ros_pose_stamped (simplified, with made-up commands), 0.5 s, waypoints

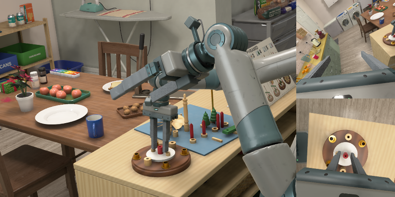R 710 20 65, 3 13 -99, 99 -17 0, 41. L 460 554 491, 86 1 -52, -21 -91 -36, 128. Base. Camera -105 1473 876, 47 -81 -35, -88 -47 -9
right_pose: {position: {x: 0.7102, y: 0.0201, z: 0.0653}, orientation: {x: -0.764, y: -0.642, z: -0.052, w: 0.042}}
right_gripper: {position: 0.0414}
left_pose: {position: {x: 0.4602, y: 0.5539, z: 0.4909}, orientation: {x: -0.852, y: 0.183, z: -0.479, w: 0.110}}
left_gripper: {position: 0.1280}
base: {forward: 0.0000, left: 0.0000, turn_left: 0.000}

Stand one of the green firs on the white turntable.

right_pose: {position: {x: 0.7096, y: 0.0173, z: 0.0780}, orientation: {x: -0.764, y: -0.642, z: -0.053, w: 0.042}}
left_pose: {position: {x: 0.4601, y: 0.5539, z: 0.4909}, orientation: {x: -0.851, y: 0.183, z: -0.479, w: 0.110}}
base: {forward: 0.0000, left: -0.0002, turn_left: 0.000}
